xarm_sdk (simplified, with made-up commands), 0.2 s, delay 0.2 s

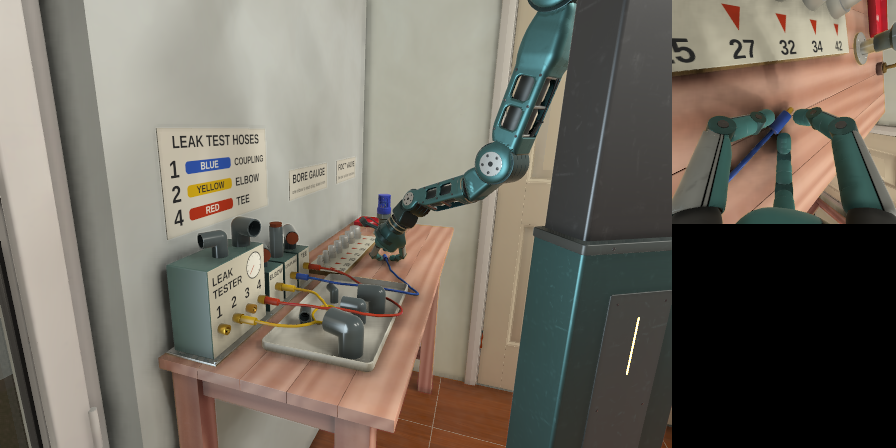R 507 177 823, 68 -13 -73, 19 -92 34, 27, tips 0 -22 152, 19 11 153, -19 11 152. Base. Camera -618 563 1211, 95 -19 -24, -19 -98 1
arm.set_servo_cartesian([506.7, 177.1, 822.7, 154.7, -36.7, 27.3])
arm.set_gripper_position(155)
arm.move_thumb(0.0, -22.1, 152.5)
arm.move_index(18.8, 10.8, 152.9)
arm.move_middle(-18.7, 10.8, 152.5)
base.move(0.0, 0.0, 0.0)

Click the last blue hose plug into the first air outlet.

arm.set_servo_cartesian([508.4, 177.2, 819.2, 154.8, -36.6, 27.3])
arm.set_gripper_position(72)
arm.move_thumb(0.0, -16.1, 151.3)
arm.move_index(11.3, 5.8, 151.0)
arm.move_middle(-12.0, 7.2, 150.5)
